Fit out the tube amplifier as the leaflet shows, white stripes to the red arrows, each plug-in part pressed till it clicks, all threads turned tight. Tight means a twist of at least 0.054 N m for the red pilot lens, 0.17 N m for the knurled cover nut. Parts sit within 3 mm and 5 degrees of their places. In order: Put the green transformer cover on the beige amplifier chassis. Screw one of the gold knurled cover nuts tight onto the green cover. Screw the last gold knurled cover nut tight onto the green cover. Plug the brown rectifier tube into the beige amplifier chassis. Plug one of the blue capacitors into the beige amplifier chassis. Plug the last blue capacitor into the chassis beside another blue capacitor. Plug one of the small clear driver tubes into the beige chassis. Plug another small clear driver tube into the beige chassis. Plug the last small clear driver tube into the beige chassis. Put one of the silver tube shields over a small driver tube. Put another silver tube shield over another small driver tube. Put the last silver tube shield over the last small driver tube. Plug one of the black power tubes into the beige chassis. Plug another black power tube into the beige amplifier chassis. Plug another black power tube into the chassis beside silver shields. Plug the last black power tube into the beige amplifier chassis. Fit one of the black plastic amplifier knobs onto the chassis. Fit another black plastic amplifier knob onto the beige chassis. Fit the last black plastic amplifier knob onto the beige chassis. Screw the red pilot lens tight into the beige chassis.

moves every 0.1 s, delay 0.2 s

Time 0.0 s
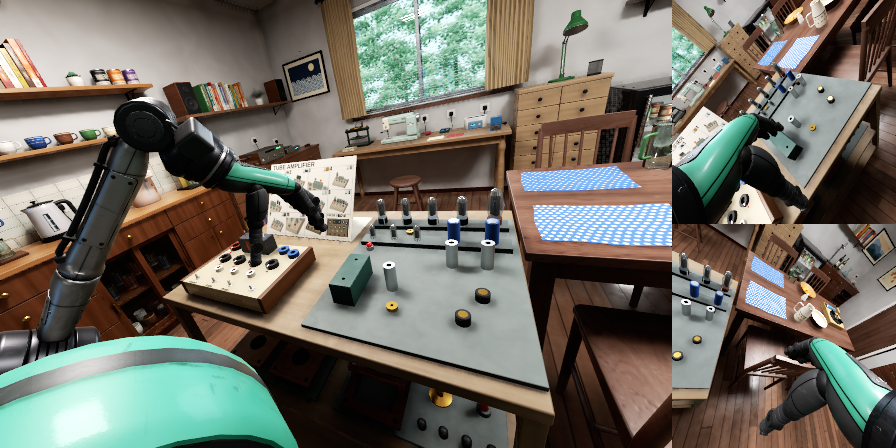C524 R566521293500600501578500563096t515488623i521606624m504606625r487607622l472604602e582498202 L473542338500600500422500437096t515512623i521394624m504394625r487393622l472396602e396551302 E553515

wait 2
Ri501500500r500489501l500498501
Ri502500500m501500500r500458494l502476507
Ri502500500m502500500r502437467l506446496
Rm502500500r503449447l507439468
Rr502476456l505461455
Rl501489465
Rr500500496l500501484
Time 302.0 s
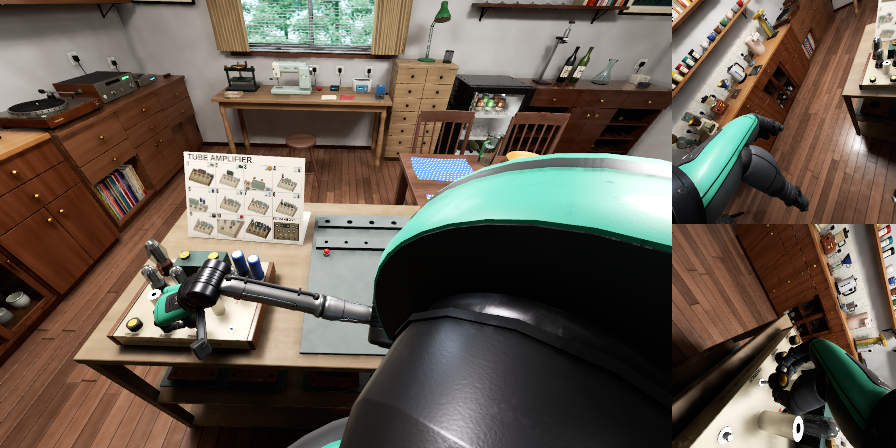C541 R417638323493594534402500478018t514530624i524564625m506561625r490543556l478542551e527602305 L375542198499600500578500437096t515512623i521394624m504394625r487393622l472396602e413564142 E450540

R500500501498504501500
R500500502495509501500
R500501502493513501500
R501501501493514501500
R501500502493514501500
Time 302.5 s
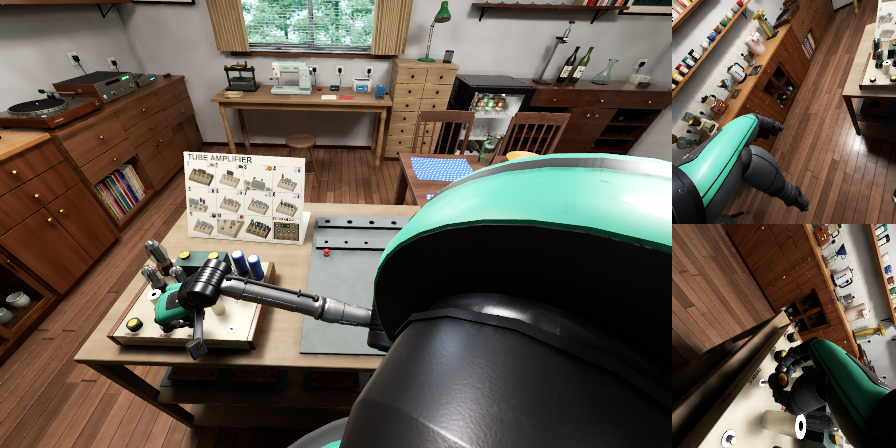C541 R418639323496596527400498492018t514531624i524564626m506562625r490543556l478542551e526603302 L375542198499600500578500437096t515512623i521394624m504394625r487393622l472396602e413564142 E450540

R500500502494514501500
R500501502494514501500t505520493i497484494
R500501501493513502500
R501500502495509501500e499501497
R501500501499504500500
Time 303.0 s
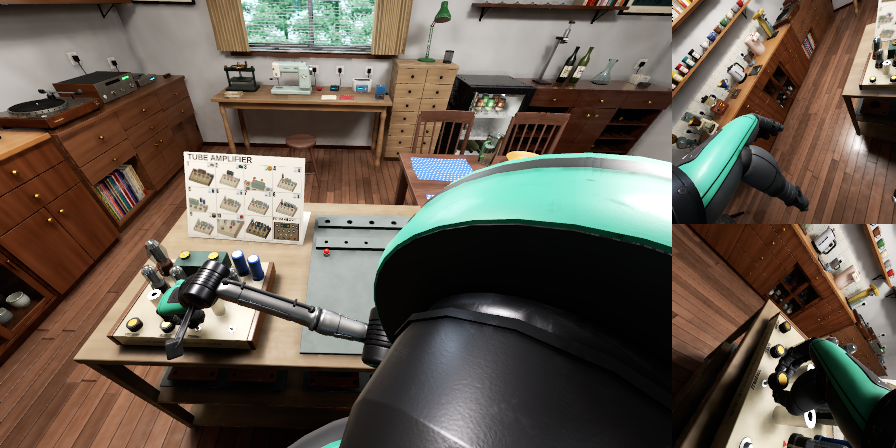C541 R418639324498599516401496516018t515530624i524564625m506561625r490543556l478542551e524605296 L375542198499600500578500437096t515512623i521394624m504394625r487393622l472396602e413564142 E450540

R500500501
hold
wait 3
R500499499
hold
hold
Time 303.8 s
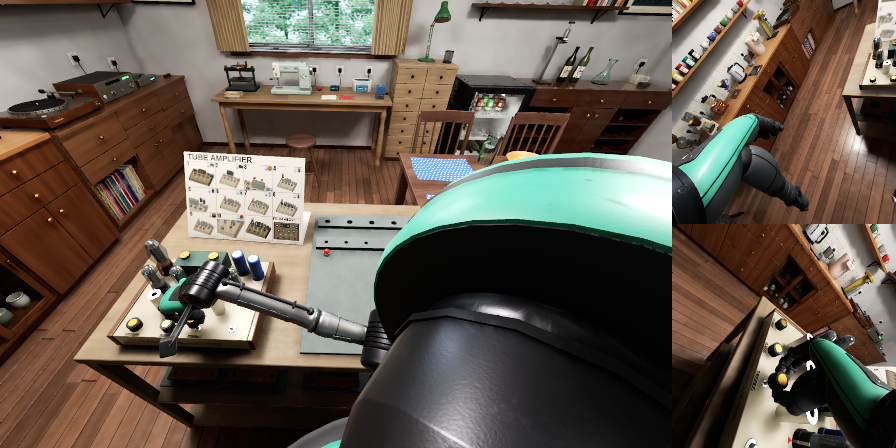C541 R418639324499599515402496520018t515530624i524564625m506561625r490543556l478542551e524605297 L375542198499600500578500437096t515512623i521394624m504394625r487393622l472396602e413564142 E450540

hold
R500502500
R500504500
R499505499500500499500
R499505499
R500505500
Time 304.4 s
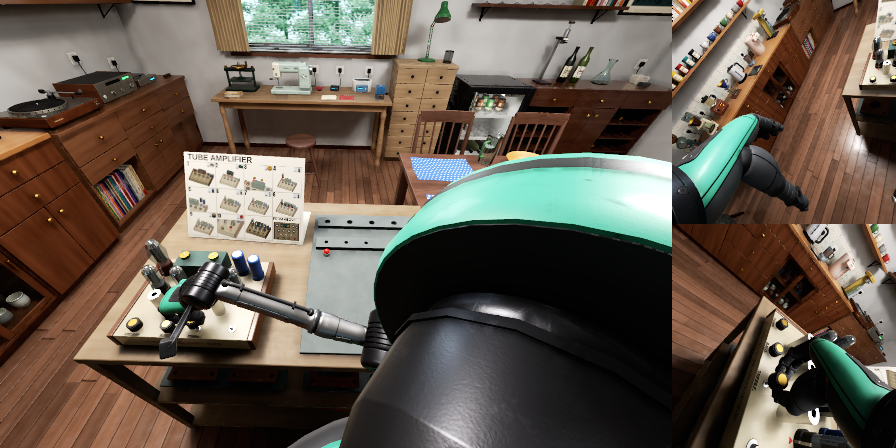C541 R418641323500599515402497520018t515530624i524564625m506561625r490543556l478542551e524605296 L375542198499600500578500437096t515512623i521394624m504394625r487393622l472396602e413564142 E450540

R501505501
R501505501
R500506500
R500506499t505521493i497484494m500495498
R500505499
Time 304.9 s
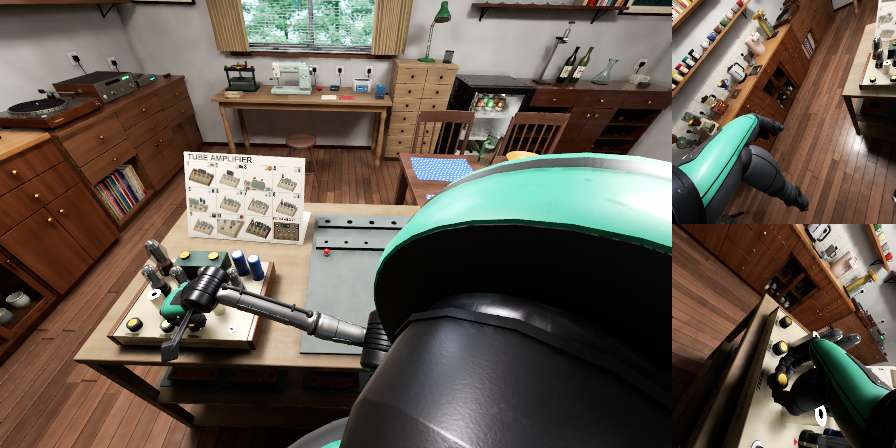C541 R418643324500599515402497520018t515530624i524564625m506561625r490543556l478542551e524605296 L375542198499600500578500437096t515512623i521394624m504394625r487393622l472396602e413564142 E450540

R500505499t505522493m500494498
R501506499t506525491i497482493m499492497
R501506499t506528489i497480492m499491496
R500506499t506530487m499490495
R501508499i497479492
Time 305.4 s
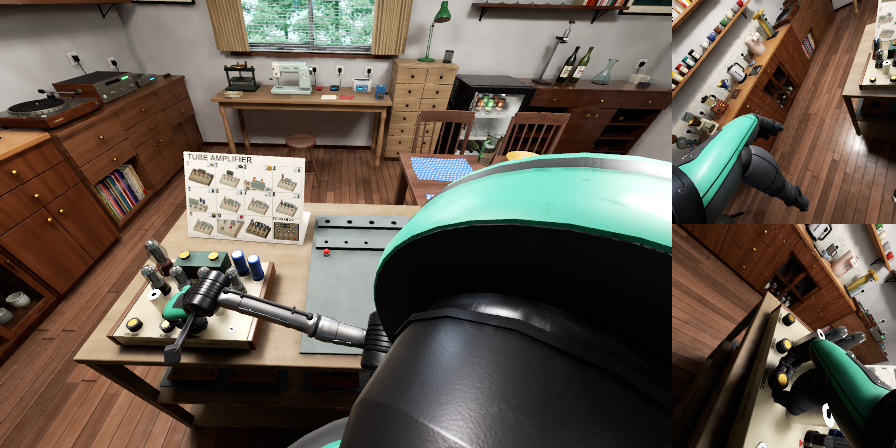C541 R417646323500599515402497520018t515530624i524564625m506561625r490543556l478542551e524605295 L375542198499600500578500437096t515512623i521394624m504394625r487393622l472396602e413564142 E450540

R501510499m500491496
R501512500
R501512499499500499500
R501511499t504531487i497484494m500488494
hold
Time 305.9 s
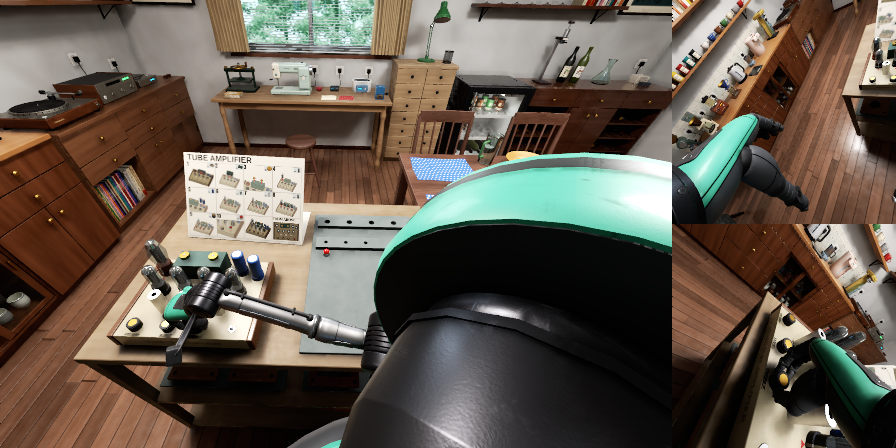C541 R417647324499599516402495520017t514530623i525563625m506561624r490543556l478542551e524605296 L375541198499600500578501437096t515512623i521394624m504394625r487393622l472396602e413564143 E450540

hold
R501505499t503521493i498490497m499492497
R501500499t501505499i500498500m500498500
R501500499t501499500i500501500m500499500
R500499499t501498500i500501500m500501500
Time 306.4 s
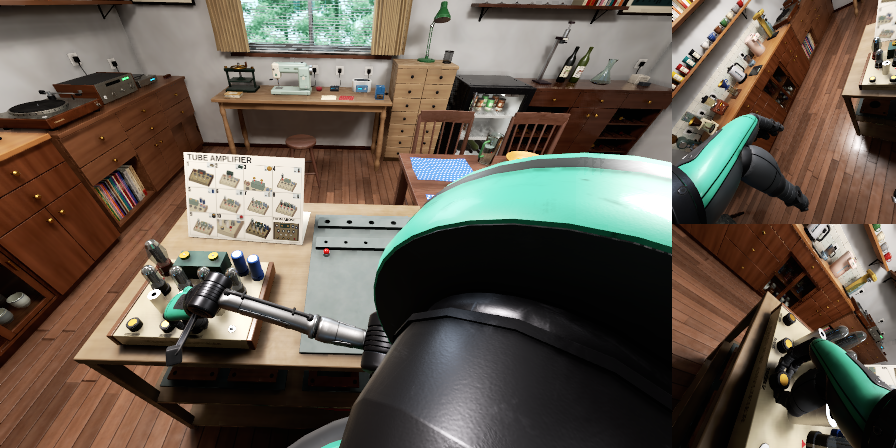C541 R417647324499599515402496520017t513530623i524564625m506561624r490543556l478542551e524605296 L375542198499600500578501437096t515512623i521394624m504394625r487393622l472396602e413564143 E450540

R501492499t501498500i500502500
R501482499t500498500i500502500m500502499
R502471501500499500500t501494500i500506500m500507499r500499502l500499501
R506463502499497500500t501488501i499512500m500514500r500496504l501497503
R515459505498496500500r500499505l500499504
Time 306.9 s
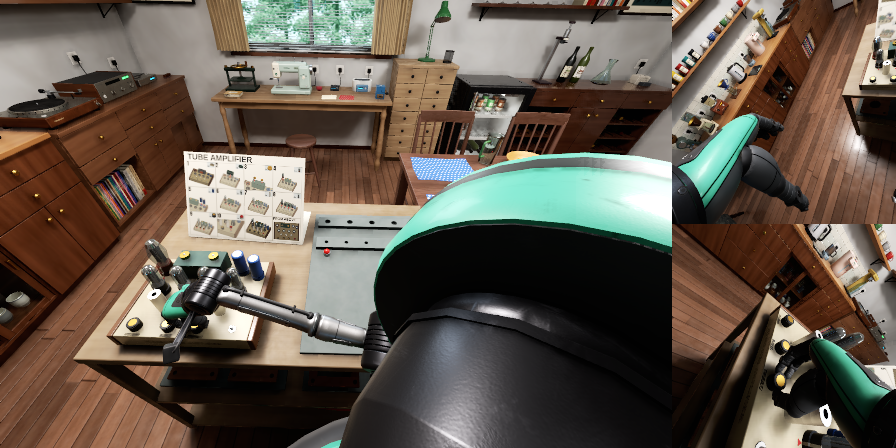C541 R418641323500599515402497520024t513527623i525567625m506564624r490543556l478542551e524605297 L375541198499600500578500437096t515512623i521394624m504394625r487393622l472396602e413564142 E450540

R526458510498496499500r500499503l500499503
R537465515498497499500t501497500r500501505l501499506
R544474519498496499500
R547484524498496499500
R547491528498496499500r500500502
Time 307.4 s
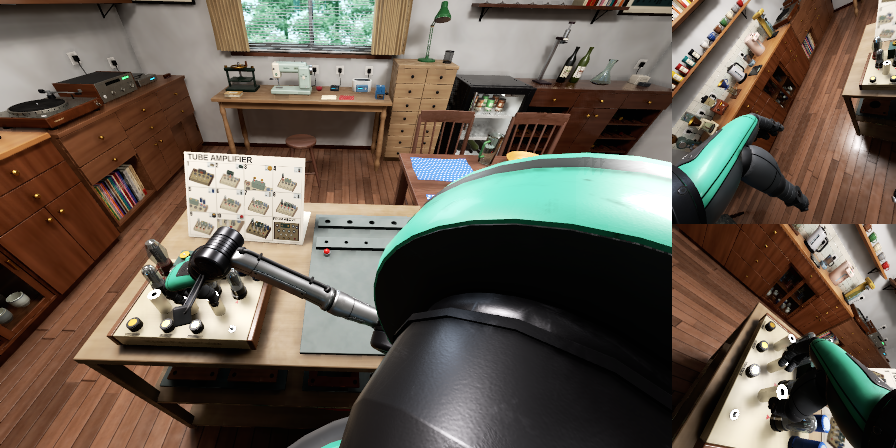C541 R431622328499599512401497513049t515515624i524579625m506578625r490541562l479539557e535602304 L375542198499600500578500437096t515512623i521394624m504394625r487393622l472396602e413564142 E450540

R547498531497496499500
R546503533498496499500r500499501
R544507535498496499500r500499501e531489502
R542510537498496499500e524490501
R539513539498497499500
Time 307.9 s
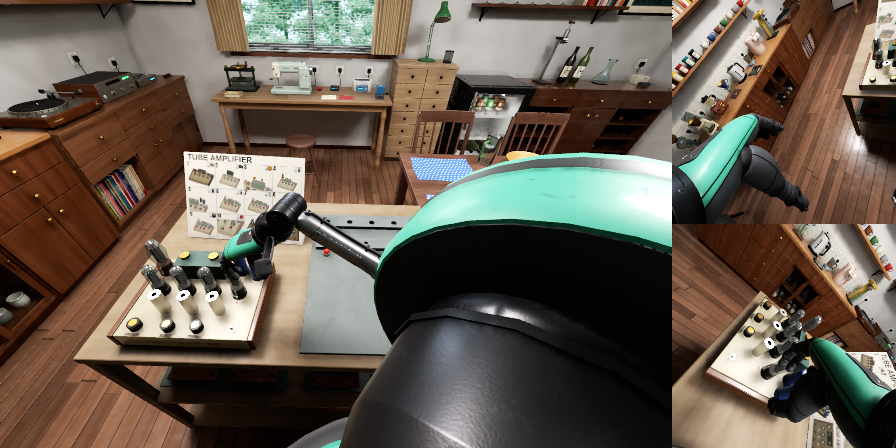C541 R456619344499600509400498505049t515515624i524579625m506578625r490541565l479539559e555596308 L375542198499600500578500437096t515512623i521394624m504394625r487393622l472396602e413564142 E450540

R537515540498497499500
R534517540498496499500
R532519541499496499500
R530521543499497499500
R527524543499497499500
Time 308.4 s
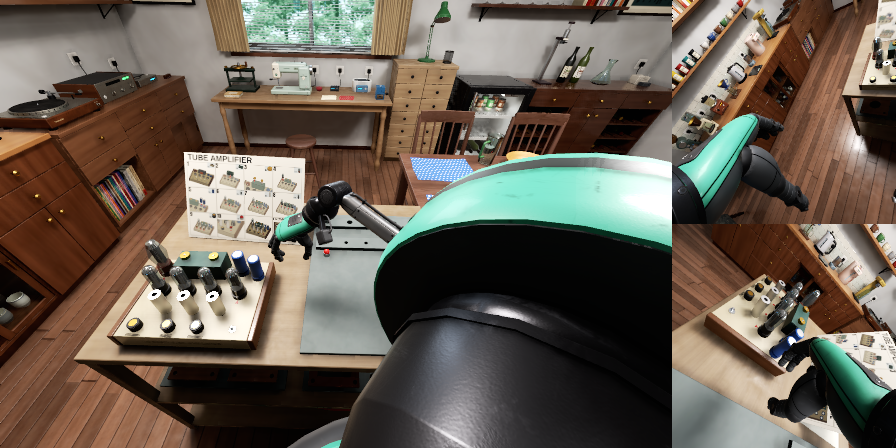C541 R476628365499600504400499498049t515515624i524579625m506578625r490540566l479539559e561591312 L375542198499600500578500437096t515512623i521394624m504394625r487393622l472396602e413565143 E450540

R524525543499496500500
R522527542498496500500
R518527537499497499500
R513526530500498499500
R507523520500498499500
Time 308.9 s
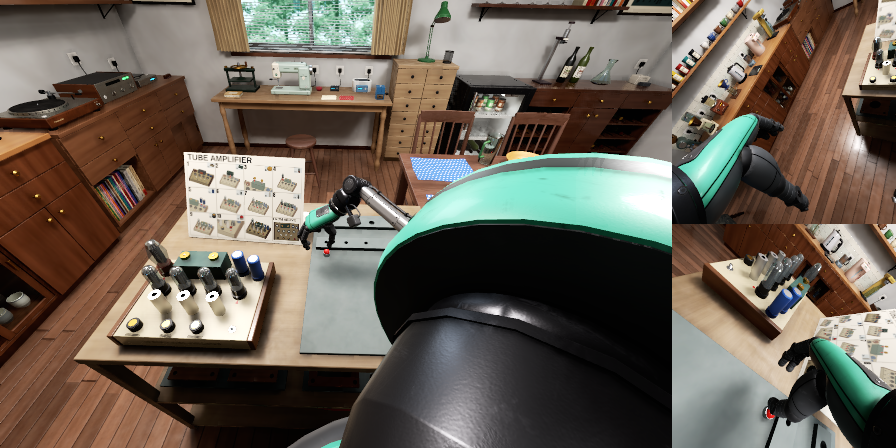C541 R489641388499600500400499491049t515515624i524579625m506578625r490540566l479539559e552586323 L375542198499600500578501437096t515512623i521394624m504394625r487393622l472396602e413565142 E450540

R504519511
R502511504
hold
hold
hold
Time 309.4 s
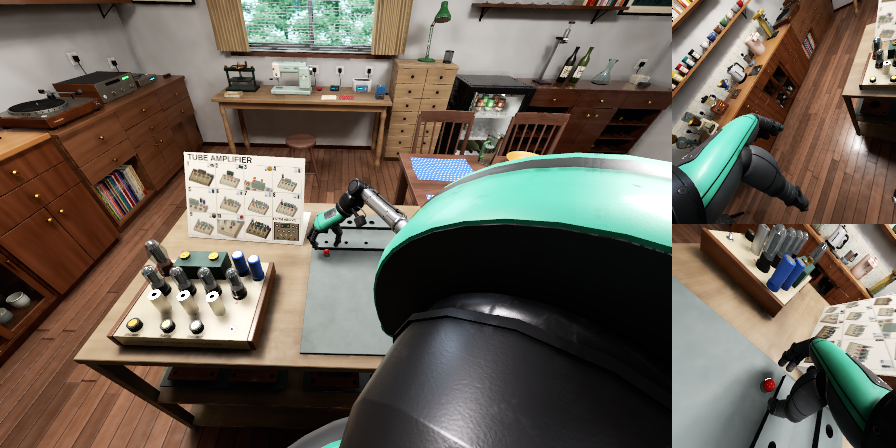C541 R492651396500600500401500488049t515515624i524579625m506578625r490540566l479539559e545584327 L375542198499600500578500437096t515512623i521394624m504394625r487393622l472396602e413564142 E450540

R501506498t500503500i500497500m500498500
R501512497t500505500i500495500m500496500
R501515497t500505500i500495500m500496500
R500515499t500504500i500495500m500496500
R500512500t500504500i500495500m500496500
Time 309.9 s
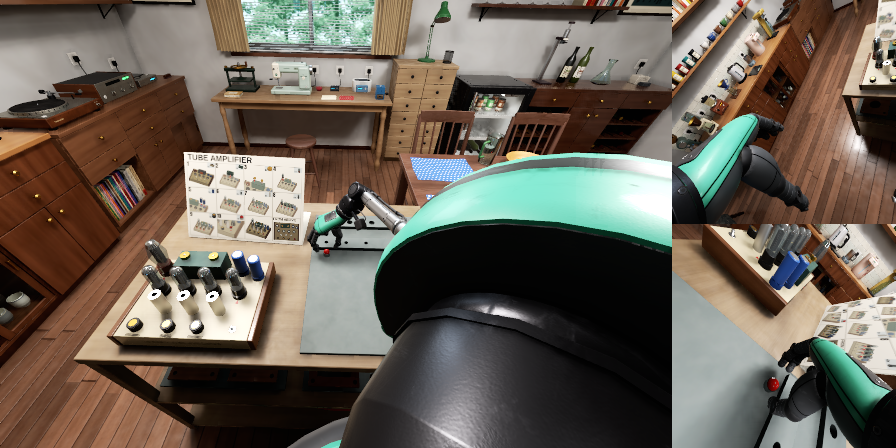C541 R492655395500600500401500488041t515519624i524575625m506575625r490540566l479539559e544585326 L375542198499600500578500437096t515512623i521394624m504394625r487393622l472396602e413564142 E450540

R500508500t500504500i500495500m500496500
R500504500t500504500i500495500m500496500
Rt500504500i500495500m500496500
Rt500504500i500495500m500496500
Rt500504500i500495500m500496500
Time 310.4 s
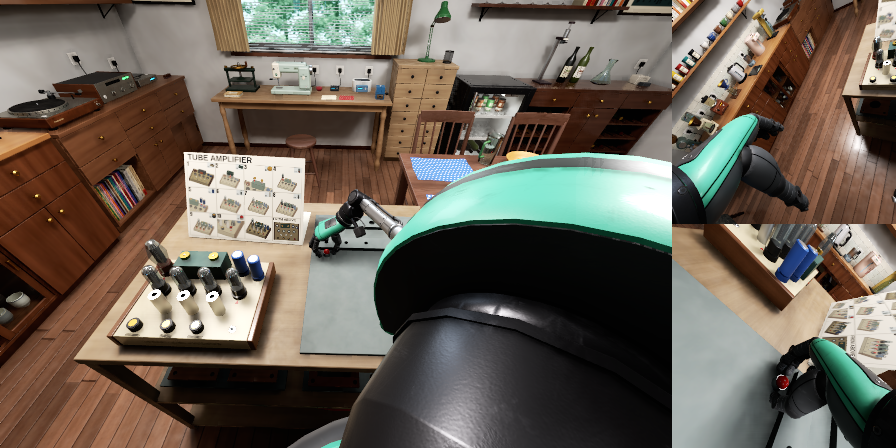C541 R492659395500600500401500488030t515524624i524568625m506570625r490540566l479539559e541585327 L375542198499600500578500437096t515512623i521394624m504394625r487393622l472396602e413564142 E450540

Rt500504500i500495500m500496500
Rt500504500i500495500m500496500
Rt500505500i500495500m501496500
Rt499502500i500494500m501496500
Rt500499500i500499500m500496501
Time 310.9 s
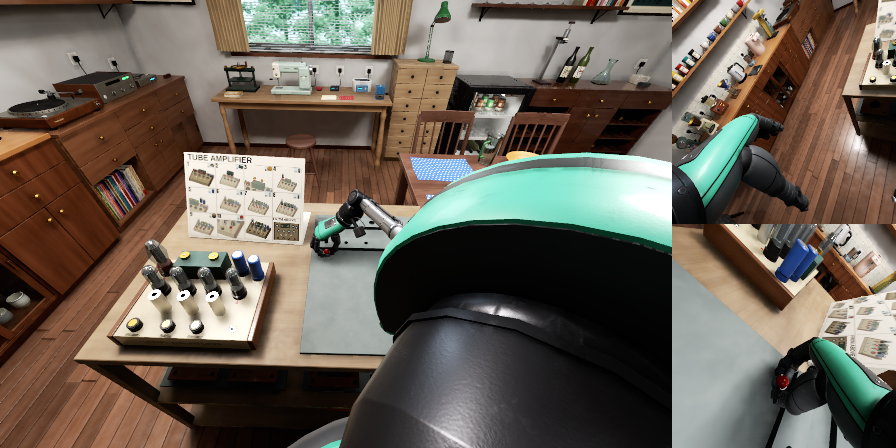C541 R492659395500600500401500488018t516529625i524561626m506563625r490540566l479539559e542585327 L375542198499600500578500437096t515512623i521394624m504394625r487393622l472396602e413564142 E450540

R501499500t500504499i499497499m500499500
R501494499500502500500t501511497i499496498m499498498r500500498l500501499
R500487497500506500500t502516495i499493497m500496497r500500497l500500497
R499482490500511500500t502514496l501500497
R498481483500516500500m500495498r500500497l501500497
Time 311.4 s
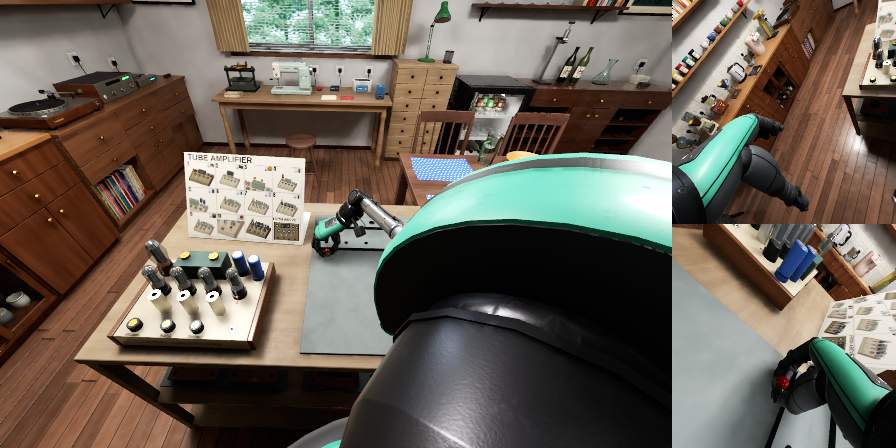C541 R492657395500600500400500491015t515530624i524559626m506562625r490540565l479539559e545586325 L375542198499600500578500437096t515512623i521394624m504394625r487393622l472396602e413564142 E450540

R496483477500518501500t501513497m499494498r500500497l501501497
R494485475500519501500t502514496i498492497m499493497
R493488474499519501500r500500497l500500498e521511471
R492490473499519501500i498492498l500500498
R491491473499518500500m500494498r500501497
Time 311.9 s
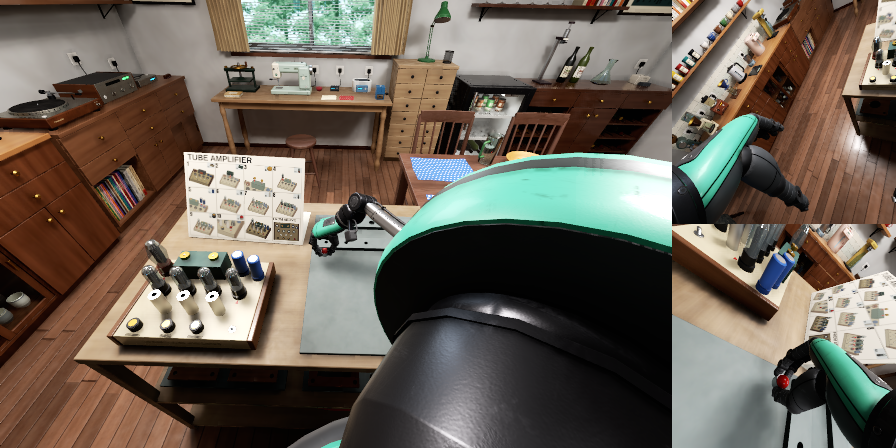C541 R490648384500600501403500522014t515531624i525558625m506561625r490540561l479540554e561592311 L375542198499600500578500437096t515512623i521394624m504394625r487393622l472396602e413564143 E450540

R490491474500518500500
R489492474500519500500i498492497l500501499
R489493473499519500500r499501499
R488494474499518500500
R486494475500518500500
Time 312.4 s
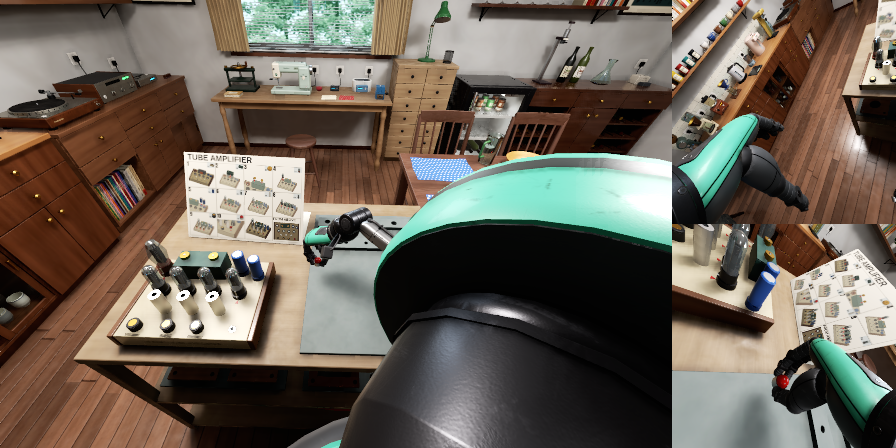C541 R486644370500600500417500555014t515531624i524558626m506561625r491541557l479540552e564598296 L375542198499600500578500437096t515512623i521394624m504394625r487393622l472396602e413564142 E450540

R485494475500519500500m500494497r500501499l500501499
R485495475500519500500
R485496476500519500500
R483495476500519500500e480509480
R482495477499518500500e486505492
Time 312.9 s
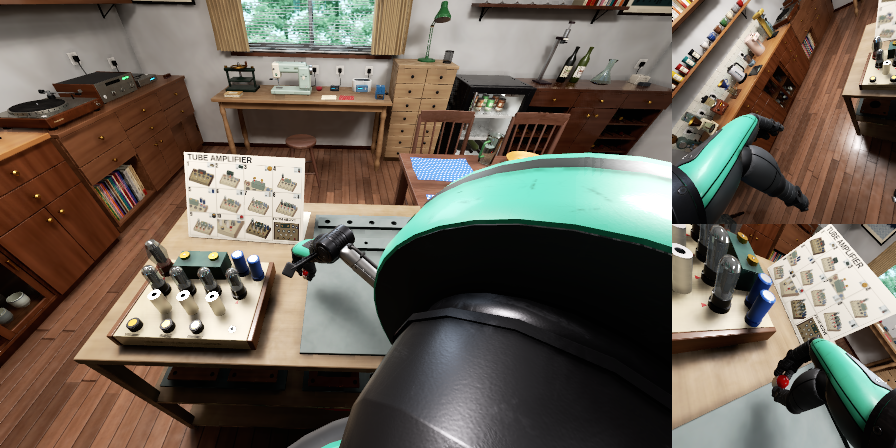C541 R478640356500600500441500581014t515531624i524558626m506561625r490542556l478542551e555605280 L375542198499600500578500437096t515512623i521394624m504394625r487393622l472396602e413564142 E450540

R481496478499518499500e489503502
R481497479500519499500e488502507
R480498479500519500500e486502509
R479498480499518500500e482503511
R478497481499518500500e478503513
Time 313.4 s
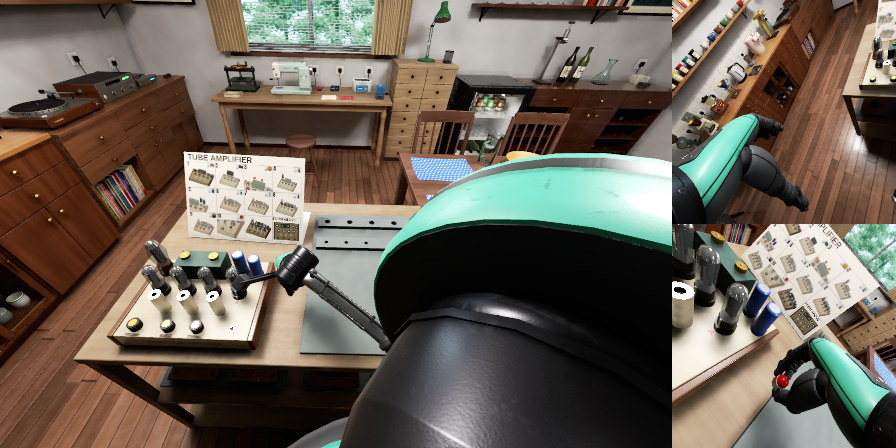C541 R468638344500600500474500597014t515531624i524558626m506561625r490542556l478542551e548607280 L375542198499600500578500437096t515512623i521394624m504394625r487393622l472396602e413564142 E450540

R478498481500519500500e475502514
R478498482500519500500e472500514
R477499483499519500500e467500510
R476500484499519500500e462500500
R475501484499519500500
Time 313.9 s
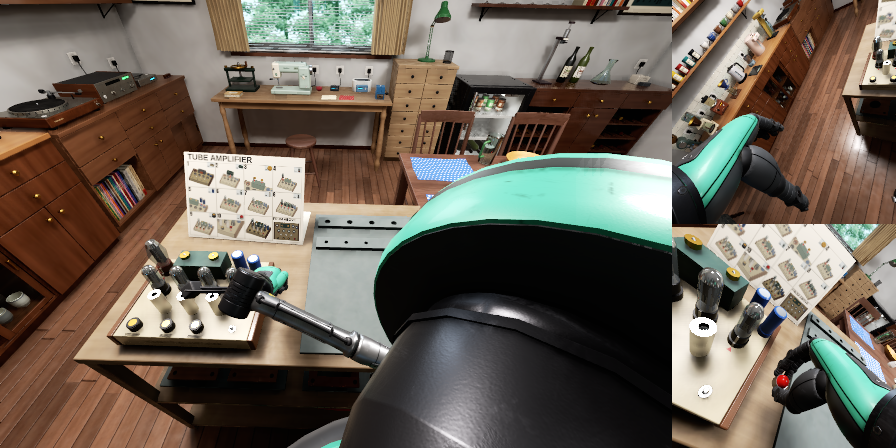C541 R457637333500600501509499600014t515531624i524558626m506561625r490542556l478542551e534608287 L375542198499600500578500437096t515512623i521394624m504394625r487393622l472396602e413564142 E450540

R475501485500518500500
R475502486500518500500e461493493
R475504487499518500500e464491502
R479506491499513500500e473491508
R485507495500508500500e483493508
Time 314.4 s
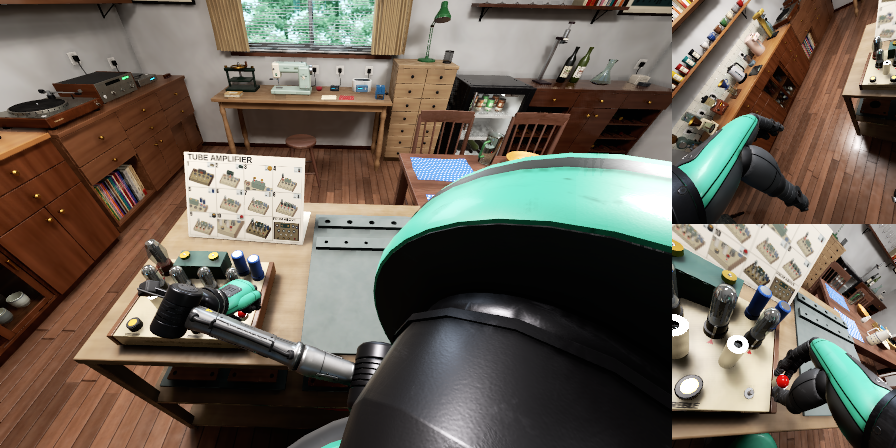C541 R443638325500600500543500590014t515531624i524558626m506561625r490542556l478542551e513605283 L375542198499600500578500437096t515512623i521394624m504394625r487393622l472396602e413564143 E450540

R493504498e492496505
hold
R501500500t501512497i498493498m500495498r500501499
Rt501510498i498494498m500496499
R500500500
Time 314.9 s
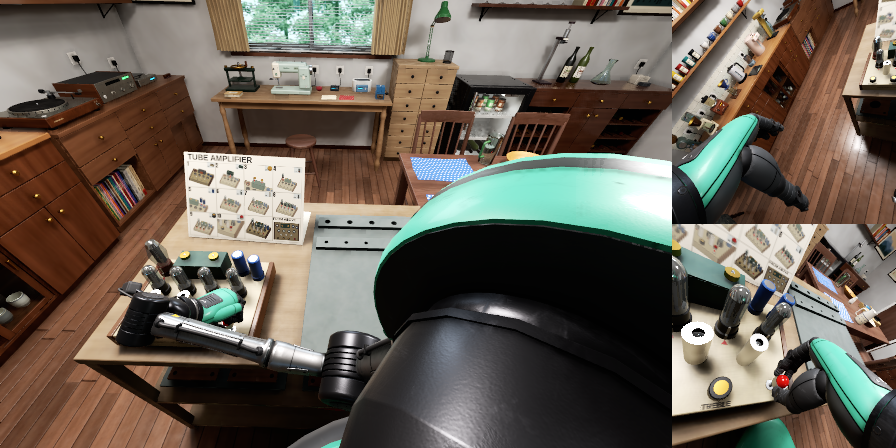C541 R438640323500600500553500585014t515531624i524558626m506561625r490542556l478542551e508603286 L375542198499600500578500437096t515512623i521394624m504394625r487393622l472396602e413564142 E450540

hold
R500501500m500496498
R500503501
R501505501501500501500e502500504
R501505501e504500505
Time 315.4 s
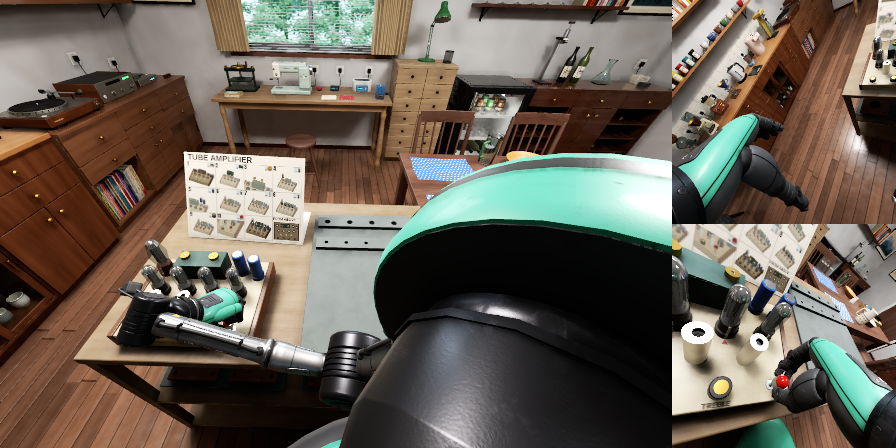C541 R438640323500600500553500585015t515530625i523559626m506561625r490543556l478542551e508603285 L375542198499600500578500437096t515512623i521394624m504394625r487393622l472396602e413564142 E450540

R501505501501500500500t501512497e502500505
R500505501e501500505
R500505501t502512496m500495498e501500504
R500505500e501500502
R500505500
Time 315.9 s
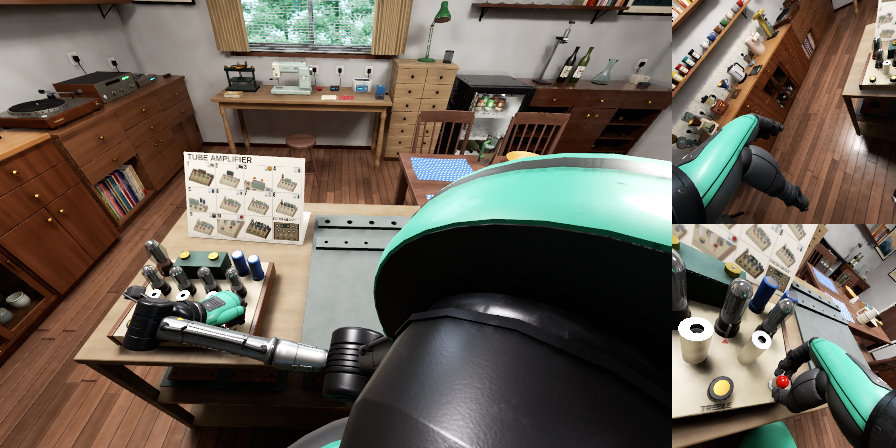C541 R438643324500600502553498585015t515531625i523559626m506562625r490543556l478542551e509603288 L375542198499600500578500437096t515512623i521394624m504394625r487393622l472396602e413564142 E450540

R500505500
R500504500
hold
Rt501513496i499492497
Rt501514496m500494498
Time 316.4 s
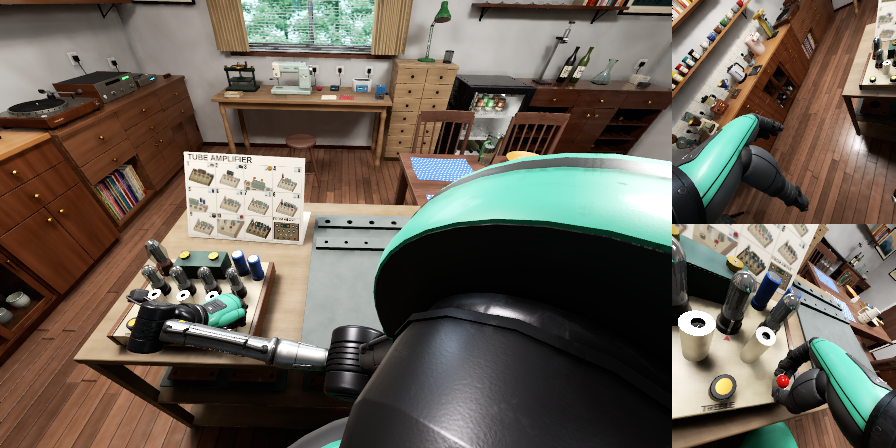C541 R438646324500600502553498585015t515531624i523559626m506561625r490543556l478542551e509603288 L375542198499600500578500437096t515512623i521394624m504394625r487393622l472396602e413564143 E450540

hold
Rt500507498i499496499m500497499
R499500500498500500500t501500500i499500500m499500500
R498500501t500499500i500501500m500501500
R497500501t500498500i500502500m500502500
R494500499t500498500i500502500m500502500
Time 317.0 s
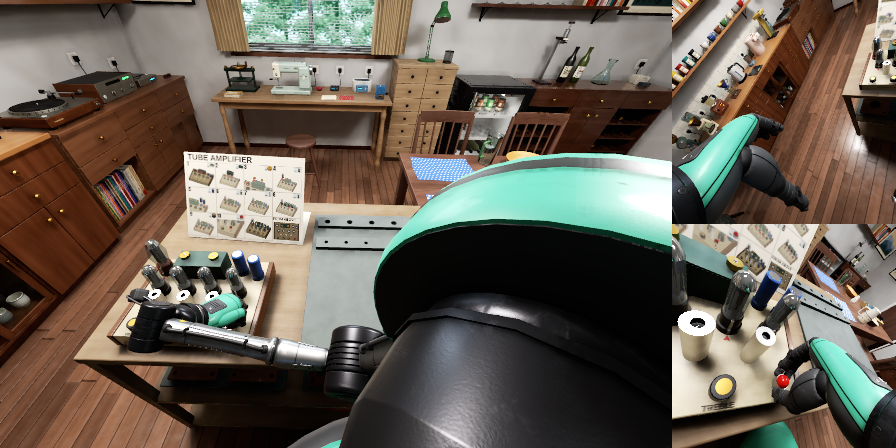C541 R438645324500600500553500585016t515530624i523560626m506562625r490543556l478542551e509603288 L375542198499600500578500437096t515512623i521394624m504394625r487393622l472396602e413564143 E450540

R492500494t500497500i500503500m500503500e493497502
R500500490t500497500i500507500m500504500r500498504l500499503e501499505
R515500488t500498500i500506500e516505503
R522500492i499504499r500498507l501498506e522507501
R519500502m500499499
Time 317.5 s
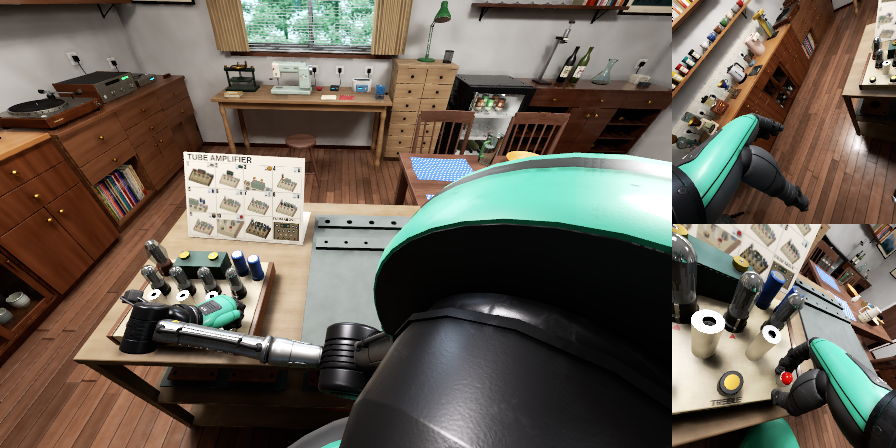C541 R437646321500600501553500585028t515526624i525568626m506570626r490542558l478541552e510603289 L375542198499600500578500437096t515512623i521394624m504394625r487393622l472396602e413564142 E450540

R505500513i499499499m500499500r500499504l500500503
R488501519i500499500m500499500r500500502l500500502
R478500517r500500502l500500502
R475499508r500500502
R483500497t503505500
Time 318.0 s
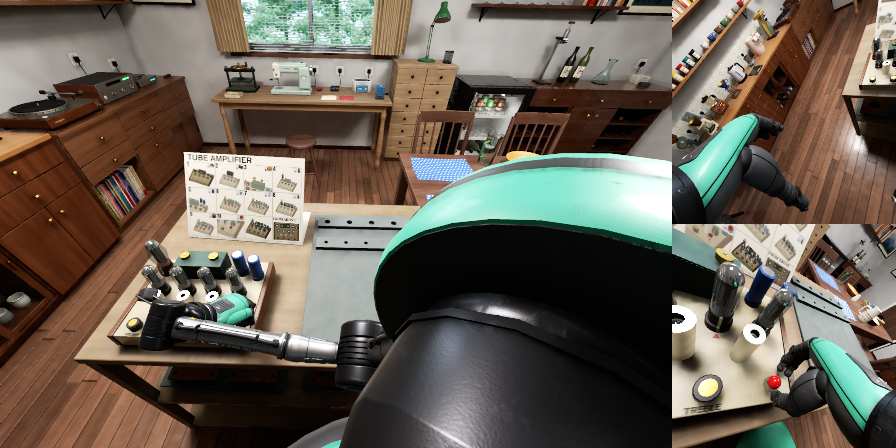C541 R439646326500600500552500585032t512522625i523569625m506568625r490540564l478540558e509602292 L375542198499600500578501437096t515512623i521394624m504394625r487393622l472396602e413564143 E450540

R497500485500500500500t501502500
R512499481
R523499483
R524500491m500495499
R518501503i500496500
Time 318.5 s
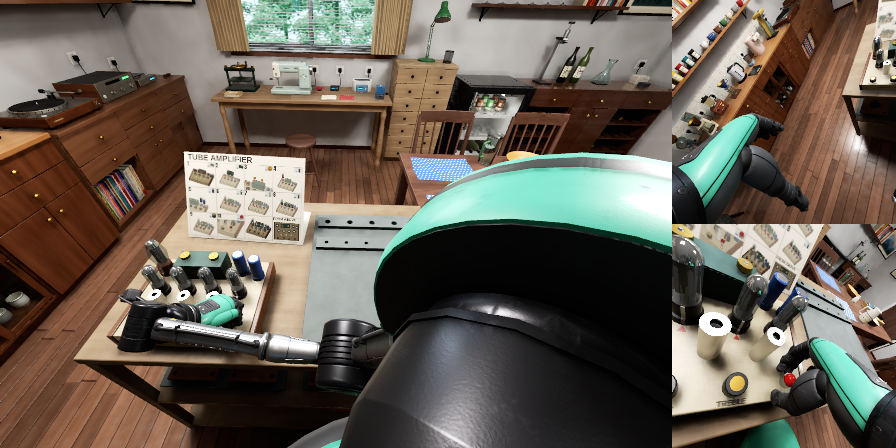C541 R437646321500600500553500585029t515526624i524570626m507571626r490540566l479539559e510603289 L375542198499600500578500437096t515512623i521394624m504394625r487393622l472396602e413564142 E450540

R504500514i500497500
R488500520i500499500e488494512
R478500516m500501500
R475500508t503502500
R483500497t503504499
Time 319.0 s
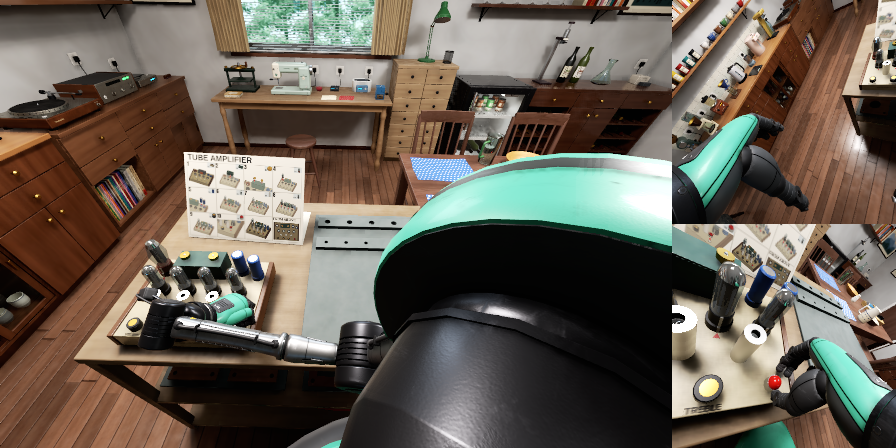C541 R439646326500600500552500585031t512522625i524567626m507567625r490540566l479539559e509602292 L375541198499600500578501437096t515512623i521394624m504394625r487393622l472396602e413564143 E450540

R497499485t501501500
R512499481
R523499483
R525500491m499495499
R519501503
